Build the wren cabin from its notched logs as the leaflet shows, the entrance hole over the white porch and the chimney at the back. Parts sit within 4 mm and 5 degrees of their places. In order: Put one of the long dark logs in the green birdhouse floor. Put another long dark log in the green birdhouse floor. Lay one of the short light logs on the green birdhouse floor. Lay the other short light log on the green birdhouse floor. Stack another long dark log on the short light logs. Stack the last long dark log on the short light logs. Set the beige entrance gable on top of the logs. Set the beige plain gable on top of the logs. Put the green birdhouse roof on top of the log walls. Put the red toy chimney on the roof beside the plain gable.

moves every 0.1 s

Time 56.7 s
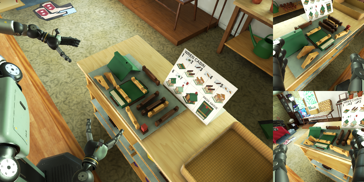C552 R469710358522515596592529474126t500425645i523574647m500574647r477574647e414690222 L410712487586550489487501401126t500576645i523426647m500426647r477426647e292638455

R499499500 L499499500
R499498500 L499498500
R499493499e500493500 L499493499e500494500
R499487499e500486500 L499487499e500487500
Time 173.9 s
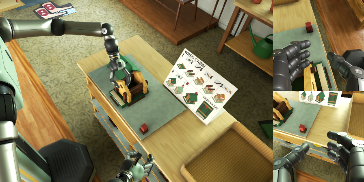C552 R511723330542559569586500448036t500472644i523526646m500526647r477526646e410692270 L484735443527571435406506467034t500526645i523475646m500475646r477476646e393683503

hold
hold
hold
hold
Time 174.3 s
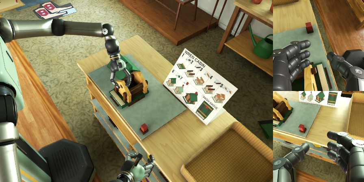C552 R511723330542559569586500448036t500472644i523526646m500526647r477526646e411692270 L485735443527571435406505467034t500526645i523475646m500475646r477476646e393683503

L500504512501499500500t500502500i500498500m500498500r500497500
R501501501 L500507522502497501500t500505500i500495500m500495500r500495500
L500509532502496501500
L499511539502496501500m500497500
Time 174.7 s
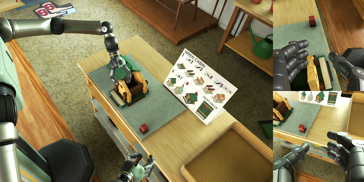C552 R511723330542559569586500448036t500472644i523526646m500526647r477526646e411692270 L484737452529573438407506463042t500530645i523471646m500471647r477471646e391683506

L498513546503495502500
L498513549504494502500
L499513551504494502500
L499514550503494502500
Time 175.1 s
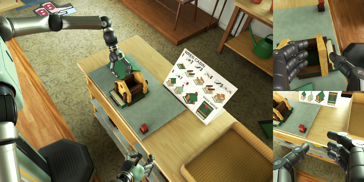C552 R511723330542559569586500448036t500472644i523526646m500526647r477526646e411692270 L482742473532576444410505456043t500531645i523471646m500471647r477471646e388681510

L499515551503494502500
L499515552504494502500
L500514552504494502500
L500514552504494502500
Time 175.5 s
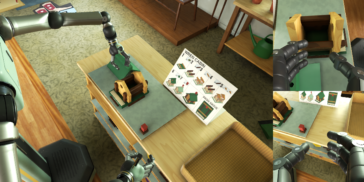C552 R511723330542559569586500448036t500472644i523526646m500526647r477526646e411692270 L481748494535580451415505448043t500531645i523471646m500471647r477471646e388678511

L501515552504494503500
L502516551504493503500
L503515545504494502500e514489491
L503514538503495502500e513489490
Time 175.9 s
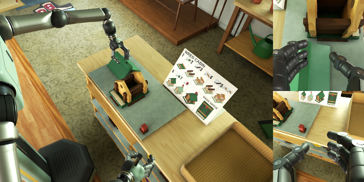C552 R511723330542559569585500448036t500472644i523526646m500526647r477526646e411692270 L480752512537583458419506441043t500531645i523471646m500470647r477471646e395672507

L504514536502496502500e515491486
L504514535502496502500
L504514534502497501500
L504514531502497501500
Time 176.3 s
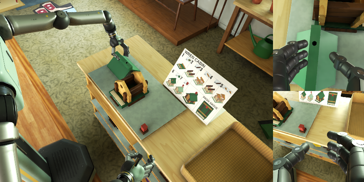C552 R511723330542559569586500448036t500472644i523526646m500526647r477526646e410692270 L479756525537585462422506437043t500531645i523471646m500470647r477471646e400671502

L505515526
L506512517501498500500
hold
hold
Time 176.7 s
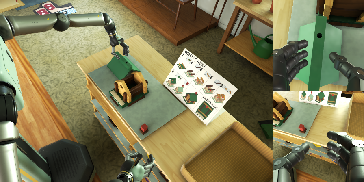C552 R511723330542559569586500448036t500472644i523526646m500526647r477526646e410692270 L478758529537586464424506436043t500531645i523471646m500470647r477471646e400674501

hold
hold
hold
L509513506
L511521506499499499500
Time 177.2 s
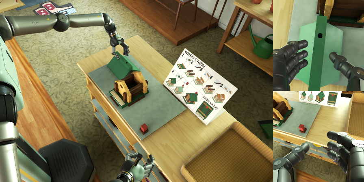C552 R511723330542559569586500448036t500472644i523526646m500526647r477526646e410692270 L479760529537586464424506436043t500531645i523471646m500470647r477471646e400675501

L509524504e494506503
L501544460492507504500e504523480
L507521507500499499500e500514493
L513485568509488492500r500501500e489482524
